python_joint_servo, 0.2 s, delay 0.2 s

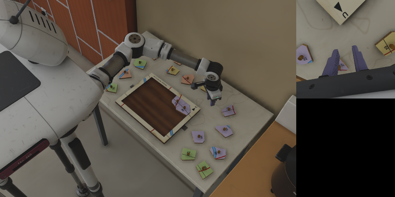R joints -17 93 99 86 91 76 141, 780 -260 66, 9 -6 -99, 50 87 0, 30. Torso joints 629. Base. Camera -13 -636 1223, 41 42 -81, 71 -71 -1
arm.servo_j([-0.294, 1.616, 1.724, 1.493, 1.580, 1.334, 2.459])
arm.gripper.move(0.030)
torso.move(0.629)
base.move(0.000, 0.000, 0.000)

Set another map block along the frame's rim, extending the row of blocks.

arm.servo_j([0.067, 1.563, 1.718, 0.901, 1.491, 1.443, 2.555])
